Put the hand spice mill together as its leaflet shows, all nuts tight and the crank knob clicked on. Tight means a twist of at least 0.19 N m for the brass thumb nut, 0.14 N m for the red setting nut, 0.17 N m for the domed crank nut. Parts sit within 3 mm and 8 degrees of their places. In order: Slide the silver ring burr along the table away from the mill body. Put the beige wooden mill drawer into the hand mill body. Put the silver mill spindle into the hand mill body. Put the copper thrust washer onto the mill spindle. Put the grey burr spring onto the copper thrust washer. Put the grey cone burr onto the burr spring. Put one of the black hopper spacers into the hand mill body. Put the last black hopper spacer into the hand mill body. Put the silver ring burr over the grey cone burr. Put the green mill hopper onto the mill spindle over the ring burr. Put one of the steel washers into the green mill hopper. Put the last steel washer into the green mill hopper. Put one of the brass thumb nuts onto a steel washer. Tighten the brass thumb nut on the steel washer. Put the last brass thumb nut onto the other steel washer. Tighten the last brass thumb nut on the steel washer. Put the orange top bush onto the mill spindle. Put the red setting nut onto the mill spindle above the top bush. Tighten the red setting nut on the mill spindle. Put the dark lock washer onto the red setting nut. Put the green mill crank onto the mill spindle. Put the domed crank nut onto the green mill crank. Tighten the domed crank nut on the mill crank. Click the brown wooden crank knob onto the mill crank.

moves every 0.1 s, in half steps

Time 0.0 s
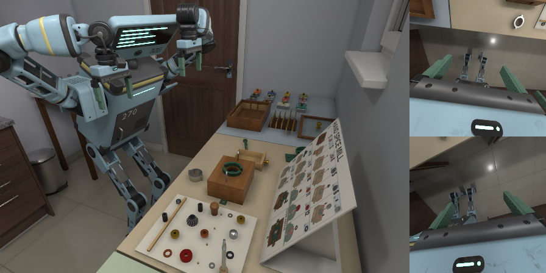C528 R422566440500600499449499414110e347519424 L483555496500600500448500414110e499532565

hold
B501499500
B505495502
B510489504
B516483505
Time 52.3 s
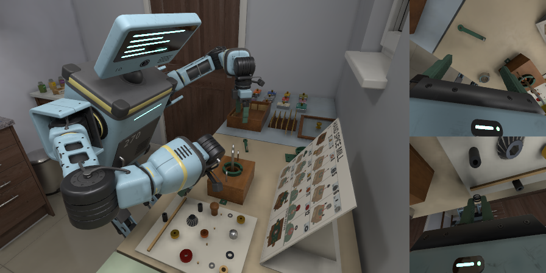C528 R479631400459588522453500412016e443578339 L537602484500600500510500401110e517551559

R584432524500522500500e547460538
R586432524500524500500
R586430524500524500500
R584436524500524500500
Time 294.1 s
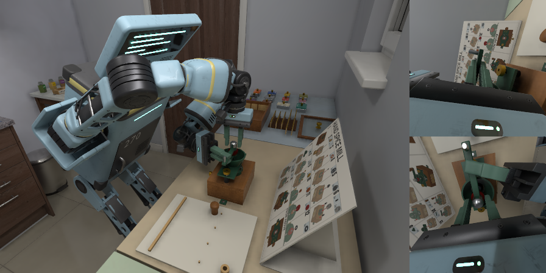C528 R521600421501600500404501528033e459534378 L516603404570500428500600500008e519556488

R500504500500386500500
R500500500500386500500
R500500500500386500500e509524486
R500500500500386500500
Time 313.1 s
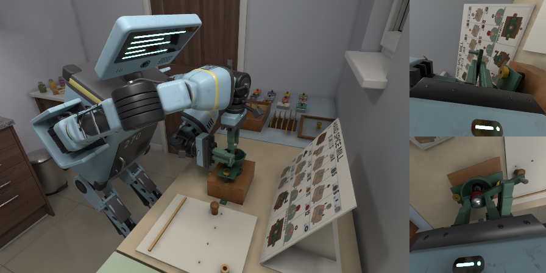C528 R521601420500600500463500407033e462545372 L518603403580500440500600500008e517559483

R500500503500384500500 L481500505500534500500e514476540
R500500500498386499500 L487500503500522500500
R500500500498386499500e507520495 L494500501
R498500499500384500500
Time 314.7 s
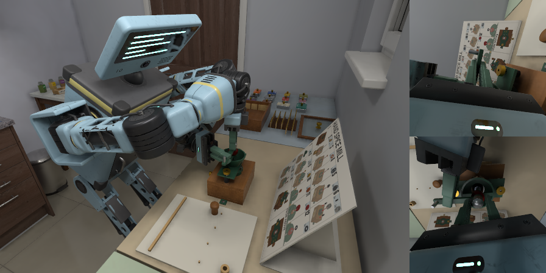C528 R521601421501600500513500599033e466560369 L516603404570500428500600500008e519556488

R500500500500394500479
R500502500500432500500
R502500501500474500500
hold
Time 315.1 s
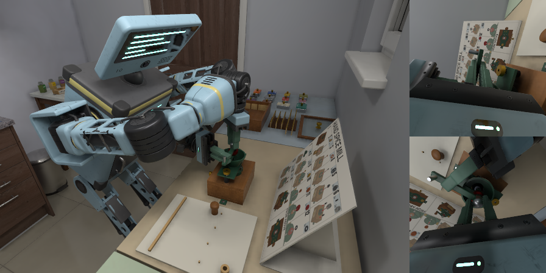C528 R521601420501600500463500593024e467562369 L516603404570500428500600500008e519556488

hold
R500504500
R500508500500508500500
R500508500500550500500e495494496
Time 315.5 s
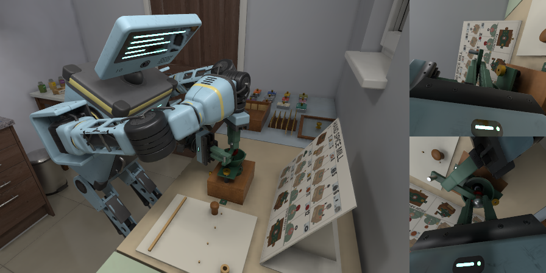C528 R521601420501600500465501594024e467562369 L516603404570500428500600500008e519556488

R500508500500594500500e497488500
R500508500502616501500e495492496
R500508500502620501500e497494497
R500508500502620501500e497488500
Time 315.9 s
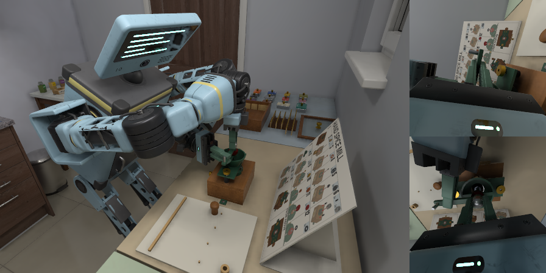C528 R521601421501600500538500592024e466559369 L516603404570500428500600500008e519556488

R500508500500622500500e497490500
R500508500500622500500e497490500
R501508498502622501500e497490500
R501508498502622501500e497486503
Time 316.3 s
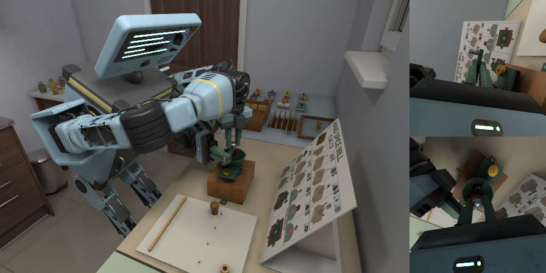C528 R521601421501600500596499529024e465556369 L516603404570500428500600500008e519556488

R501508498502622501500e494484501
R498508499500620500500
R498508499499622502500
R498508499500620503500e496484505
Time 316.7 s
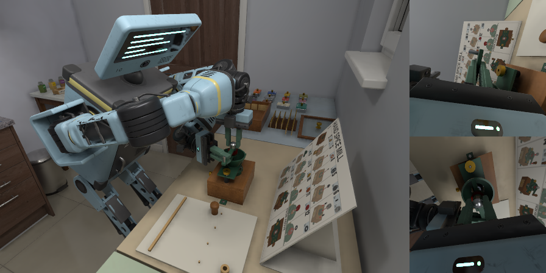C528 R521601421502600500583499444024e464553369 L515603404570500428500600500008e519556488

R498508499502620501500e495482503
R498508499502622501500e495482503
R498508499502622501500e496484505
R498508499502620501500e496484505
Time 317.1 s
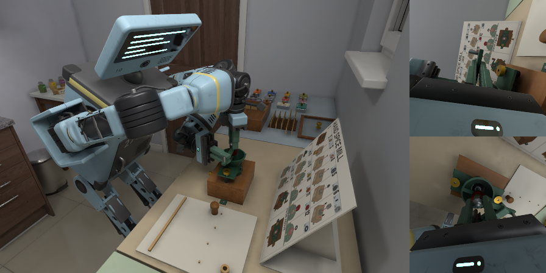C528 R521601421501600500510500400024e463548370 L515603404570499428501600500008e519556488

R497508500502620501500e495482506
R500508500499622502500e495482509
R500506500499614502500e495482509
R500506500500572500500
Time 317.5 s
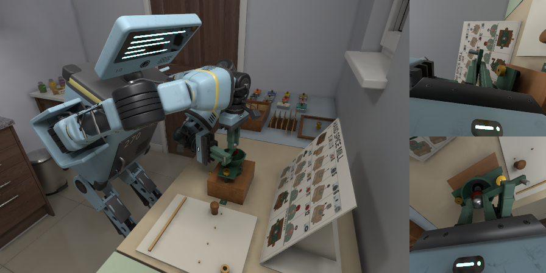C528 R521601421501600500431500427023e462544372 L516603404570500428500600500008e519556488

R500506500500528500500
hold
hold
R500504500502538501500
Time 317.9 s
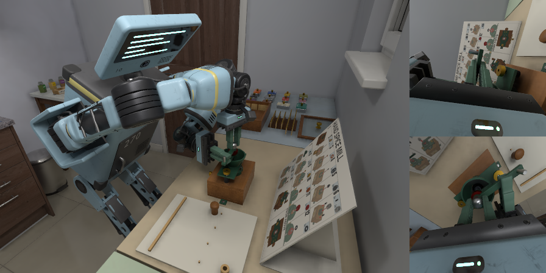C528 R521601421501600500423501436023e462543372 L516603404569500428500600500008e519556488

R500502500502576501500e494482508
R500500500500592500500
R499500502500586500500
R499500502500554500500
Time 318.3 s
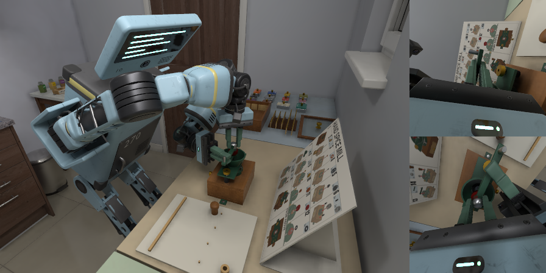C528 R521601421501600500401501488023e461540374 L516603404569500428500600500008e519556488

R500500500500522500500
hold
hold
R500500500500502500510
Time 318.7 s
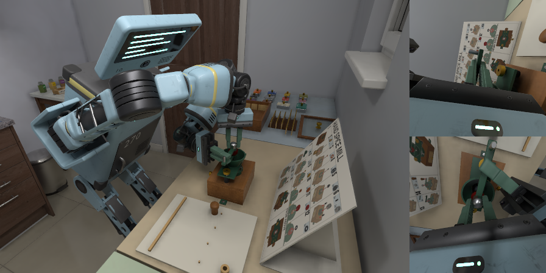C528 R521601421501600500400501497023e461540374 L515603404569500428500600500008e519556488

hold
hold
R500500500500500500500
hold
hold
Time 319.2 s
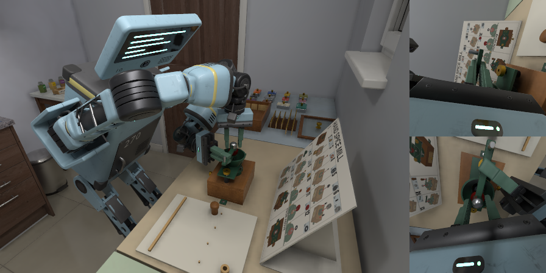C528 R521601421501600500400501498033e461540374 L516603404570500428500600500008e519556488

R500482500500498500500
R498466496500494500512e492482504
R493456487500472500500
R487458474500448500500
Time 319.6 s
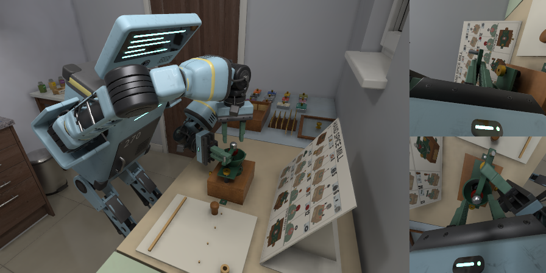C528 R520594419501600500401501483045e459537374 L516603404570500428500600500008e519556488

R480474461500426500500
R475492454499410502500e478514454
R475500451499402502500e478516454
R475500451500400500500e477518453
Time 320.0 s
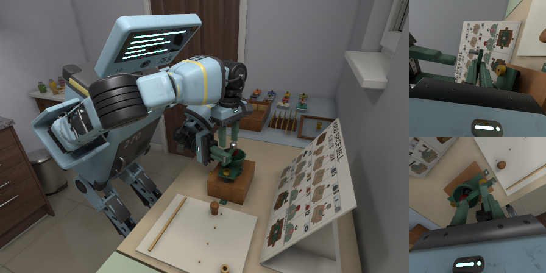C528 R515592409501600500432501426045e454540364 L516603404570500428500600500008e519556488

R477500453502402501500
R475500451499402502500
R475500451499402502500e474520459
R476500450500400500500e473520460
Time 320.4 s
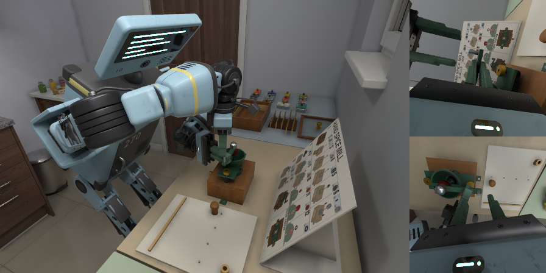C528 R510592398500600500499500400045e449544354 L516603404570500428500600500008e519556488

R475500451500402500500e472520462
R475506451500404500500
R478522454500408500500
R480548461499418502500
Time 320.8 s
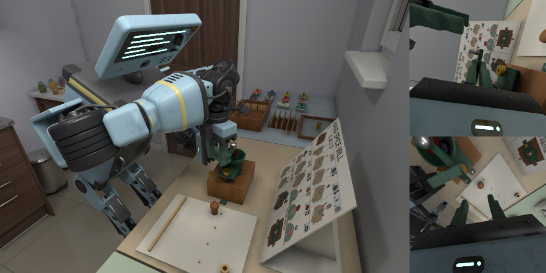C528 R505595388500600500563500422045e443551346 L516603404570500428500600500008e519556488

R486580473499444502500e484542472
R493604487500470500500
R498612496500488500500
R501608498
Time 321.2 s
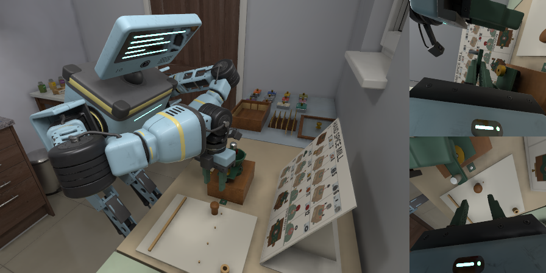C528 R504617385500600500578500437045e442561341 L516603404570500428500600500008e519556488

R500584500
R499554502e503520497
R499524502
hold
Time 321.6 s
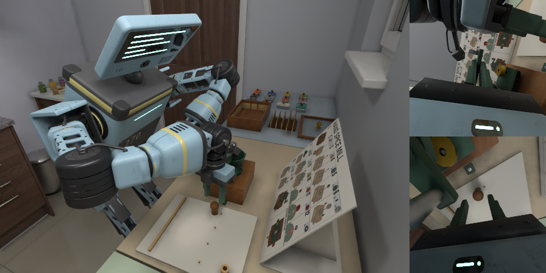C528 R503627385500600500577500437045e442567340 L516603404570500428500600500008e519556488

hold
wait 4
R501512498
R501526498
R501542498
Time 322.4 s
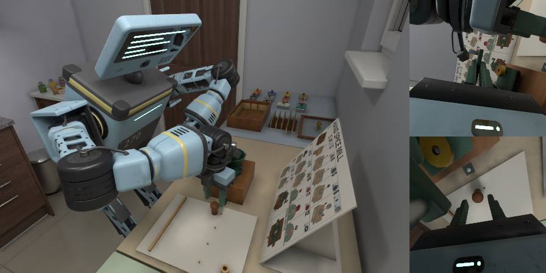C528 R504630385500600500577500437045e442568340 L516603404570500428500600500008e519556488

R500548500
R500540500
R500524500
R500510500
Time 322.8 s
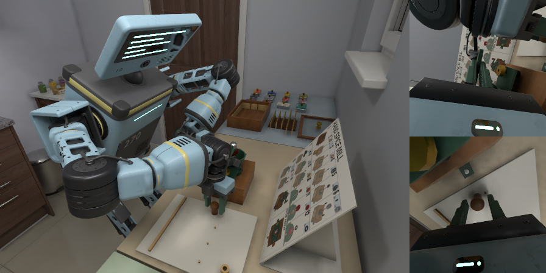C528 R504638385500600500577500437045e443573340 L516603404570500428500600500008e519556488

hold
hold
R500500500500500500474
hold
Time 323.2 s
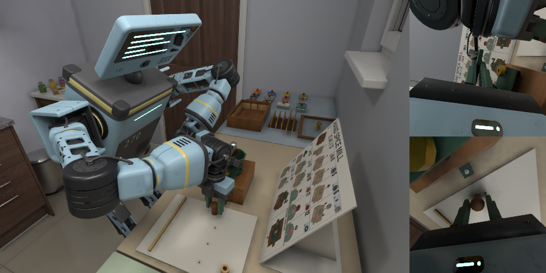C528 R504638385500600500577500437029e443573340 L516603404570500428500600500008e519556488

hold
hold
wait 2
R500482500
R500460500e497478500
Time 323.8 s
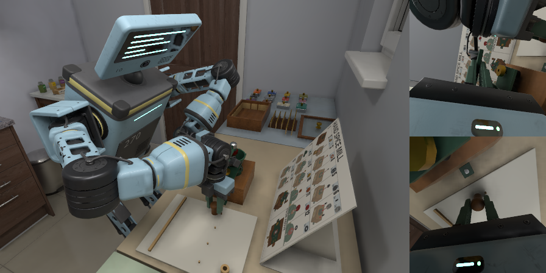C528 R504637385500600500577500437028e443572340 L516603404570500428500600500008e519556488

R502428501e494460501
R502402504e492448504
R507386511e503448513
R512384520e509446520
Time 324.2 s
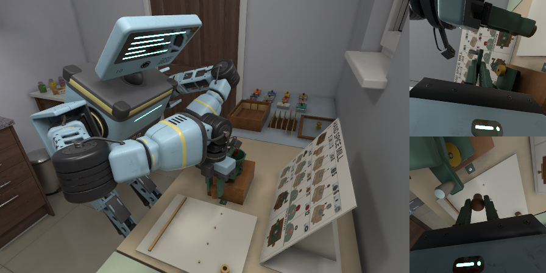C528 R504617386500600500577500437028e442563341 L516603404570500428500600500008e519556488

R519390531e520444532
R524396540e528448541
R529398547e532448549
R528408548
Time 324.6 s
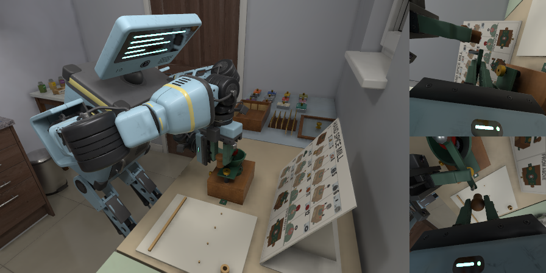C528 R509594394500600500577500437028e448551350 L516603404570500428500600500008e519556488

R521430538
R517454524
R508478512
hold
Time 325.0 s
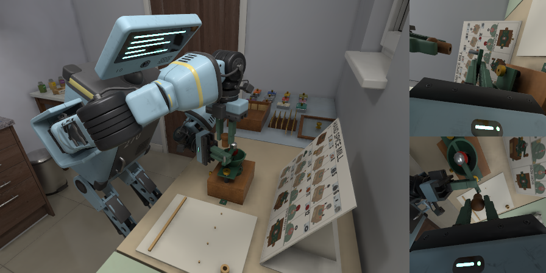C528 R512583400500600500577500437028e452546356 L516603404570500428500600500008e519556488

hold
hold
hold
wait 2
R498518496
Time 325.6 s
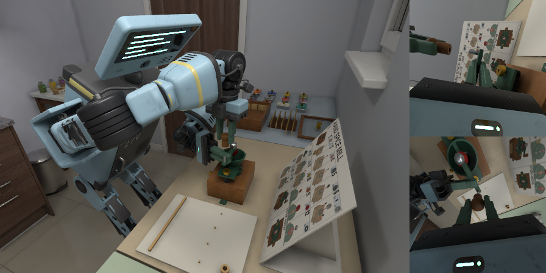C528 R512584400500600500577500437028e452546356 L516603404570500428500600500008e519556488

R498534493503500500500
R498542493506500499500
R498538496
R498532499e496508492
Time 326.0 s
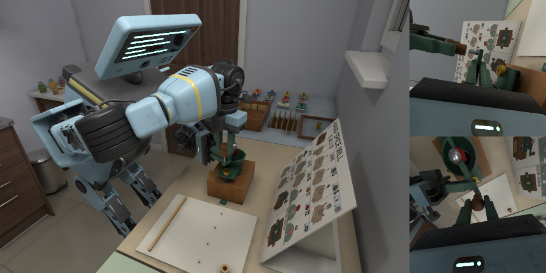C528 R512592399500600502577501437028e451551353 L516603404570500428500600500008e519556488

R500526500e497504495
R500524500
R500524500
R500514500
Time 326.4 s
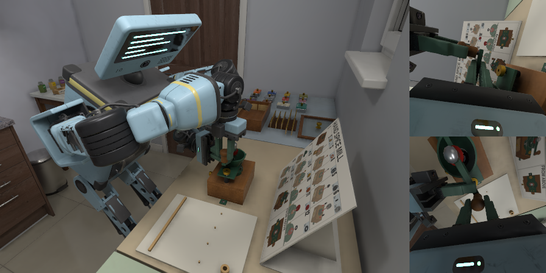C528 R512597399500600502577501437028e451552352 L516603404570500428500600500008e519556488

hold
hold
R500506500
R500510500
R500514500
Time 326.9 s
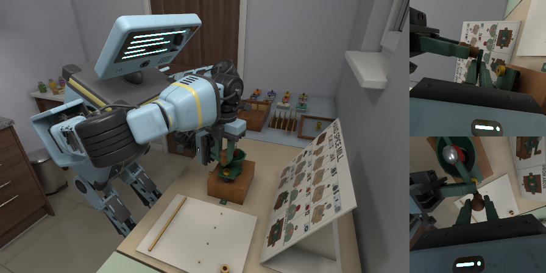C528 R512598398501600502577501437028e451553352 L515603404570500428501600501008e519556488

R502518501
R502522501
R500524500
R500524500
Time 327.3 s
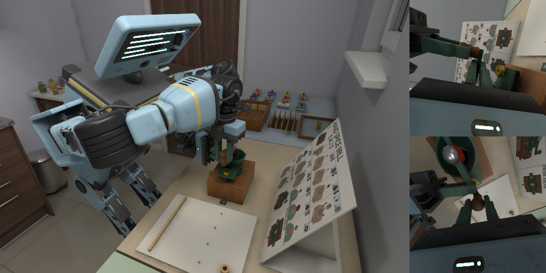C528 R512598398501600503577501437028e451553351 L515604404569500428501600501008e519556488

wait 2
R502514501
R503504503
R503496503
R503490503
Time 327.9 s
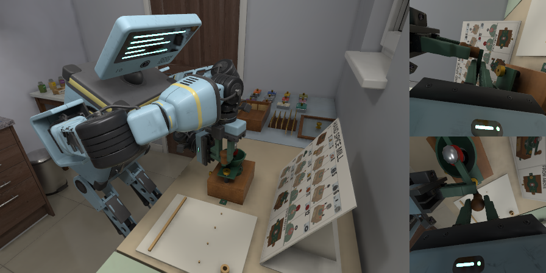C528 R512598399500600502578501437028e451553352 L516603404570500428500600500008e519556488

hold
hold
hold
R498498499
